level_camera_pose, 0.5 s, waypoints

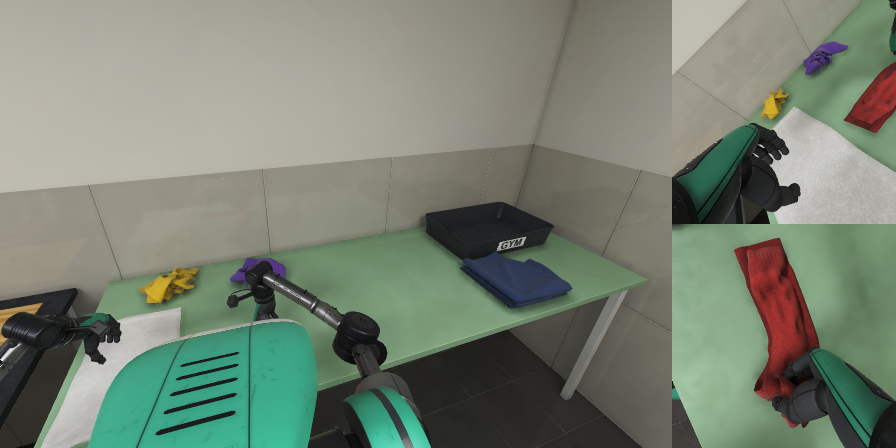R -173 738 687, 57 71 -41, -57 71 41, 7, tips 15 34 125, 21 55 126, 4 56 125, -13 50 122, -28 52 109. L -558 625 554, -2 100 9, 9 9 -99, 44, tips 15 -17 124, 21 -76 125, 4 -76 125, -13 -76 122, -28 -79 109. Base. Camera 774, 0 45 89, 100 -1 0
R457685422557571459443571541007t500500500i500500500m500500500r500500500l500500500 L360656389498600509509509401044t500500500i500500500m500500500r500500500l500500500 B500500500

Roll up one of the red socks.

R454684424540587471429550550034t500489500i499516500m500515501r500522500l500523500 Lm500501500
